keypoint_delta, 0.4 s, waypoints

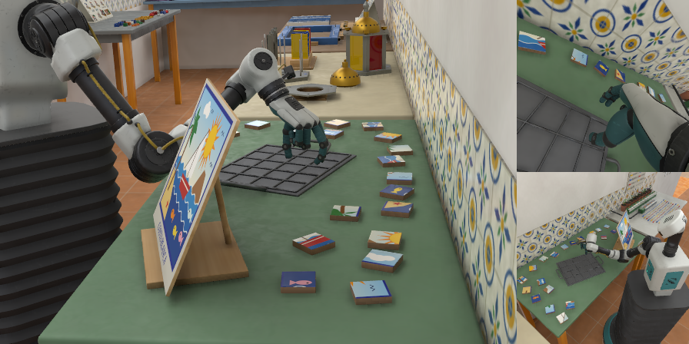R 84 469 1564, 0 100 0, 83 0 -57, 64, tips 15 7 124, 24 86 126, 6 87 125, -10 40 66, -21 39 59. Base. Camera 1341, -1 31 95, 100 4 0

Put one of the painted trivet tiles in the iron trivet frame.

R553501442521499529476501473t500500500i500500500m500500500r500500499l500500499 B500500500
